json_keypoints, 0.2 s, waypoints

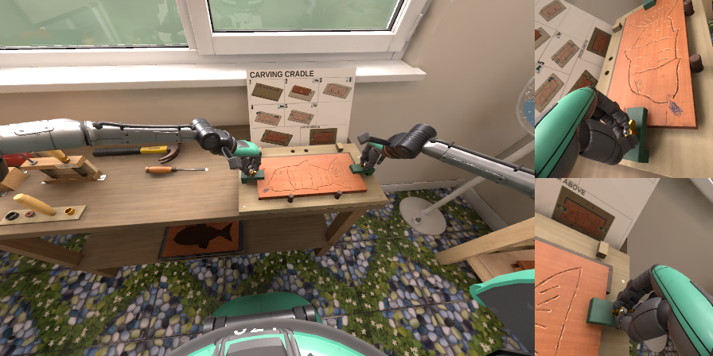R 530 -405 50, 2 0 -100, 95 -32 1, 6, tips 10 36 123, 22 53 125, 4 60 126, -12 51 121, -28 53 109. L 535 -1 49, 1 -1 -100, -51 86 -1, 5, tips 19 -35 123, 21 -58 126, 2 -53 125, -13 -49 122, -28 -51 110. Base. Head -6 44. Camera 140 -9 511, 61 -8 -79, -10 -99 1
{"right": {"points": [528.5, -405.3, 169.9, 518.2, -400.8, 49.7, 542.6, -409.1, 50.1], "thumb": [10.1, 35.6, 123.5], "index": [22.3, 53.0, 124.6], "middle": [4.0, 59.9, 126.3], "ring": [-12.3, 50.5, 121.2], "little": [-27.5, 52.8, 109.5]}, "left": {"points": [534.5, 0.0, 169.1, 528.8, 9.9, 49.0, 541.8, -11.9, 49.3], "thumb": [19.0, -34.9, 123.5], "index": [20.8, -57.6, 126.3], "middle": [2.5, -53.0, 124.7], "ring": [-12.5, -48.6, 121.5], "little": [-27.7, -50.8, 109.6]}, "base": [0.0, 0.0, 0.000], "head": [-0.106, 0.767]}

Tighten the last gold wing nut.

{"right": {"points": [529.5, -407.1, 169.9, 521.4, -402.2, 49.8, 539.0, -411.7, 49.9], "thumb": [21.9, 63.7, 110.6], "index": [20.0, 40.2, 119.0], "middle": [4.6, 46.2, 119.5], "ring": [-12.0, 49.4, 120.7], "little": [-27.7, 53.6, 109.5]}, "left": {"points": [536.1, 1.3, 168.8, 533.3, 10.3, 48.8, 540.1, -8.6, 48.9], "thumb": [18.1, -59.4, 112.6], "index": [19.3, -35.9, 117.1], "middle": [5.1, -43.3, 119.4], "ring": [-12.5, -49.2, 121.4], "little": [-27.5, -51.7, 109.6]}, "head": [-0.103, 0.767]}
